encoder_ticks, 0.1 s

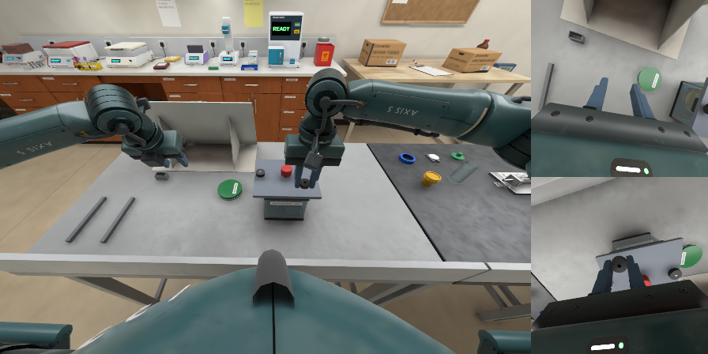R joints 95 31 -88 108 -83 93 -103, 407 -84 179, -1 1 -100, 0 100 1, 25. L joints 87 63 -82 122 -111 84 63, 470 260 179, 43 3 -90, 8 -100 0, 40. Torso joints 466. Base. Camera 110 2 496, 70 2 -71, 3 -100 0
3133,2404,1048,3278,1101,3106,877,25,3038,2768,1121,3433,785,3001,2769,40,466,0,0,2048

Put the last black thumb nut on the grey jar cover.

3127,2420,1039,3188,1083,3105,774,19,3032,2769,1117,3433,778,2996,2771,40,471,0,0,2048
